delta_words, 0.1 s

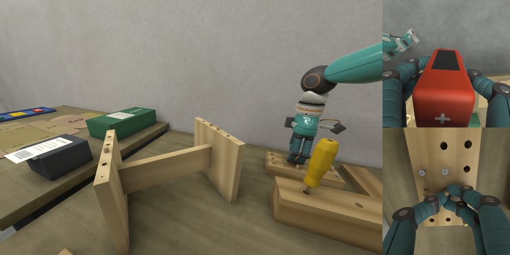R 325 253 365, 0 100 0, -42 0 -91, 0, tips 0 -7 144, 12 9 146, -12 2 144. L -527 -65 -33, -1 100 -2, -84 1 54, 35, tips 0 25 144, 12 -27 146, -12 -27 146. Base. Head 0 22. Camera 1069, 0 38 93, 100 0 0

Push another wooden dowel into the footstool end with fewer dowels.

R right 0 tipaway 0 open 1t500510496i500488495m500497498 L up 1 close 15t500456474i500540480m500538483
